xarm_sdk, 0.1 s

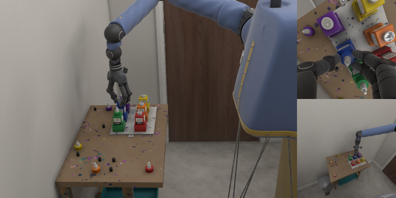R 726 -241 120, 0 0 -100, -84 54 0, 24, tips 0 -24 176, 15 23 178, -15 22 177. Base. Camera 412 1325 946, 9 -88 -46, -100 -7 -6
arm.set_servo_cartesian([726.2, -241.1, 120.1, 179.8, -0.2, -122.6])
arm.set_gripper_position(136)
arm.move_thumb(0.0, -24.4, 175.7)
arm.move_index(15.2, 22.7, 177.6)
arm.move_middle(-15.2, 22.3, 177.1)
base.move(0.0, 0.0, 0.0)

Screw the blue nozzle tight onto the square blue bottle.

arm.set_servo_cartesian([726.1, -242.7, 116.1, 179.7, -0.2, -147.1])
arm.set_gripper_position(52)
arm.move_thumb(0.0, -14.3, 172.6)
arm.move_index(15.2, 12.5, 174.6)
arm.move_middle(-15.2, 13.5, 175.2)
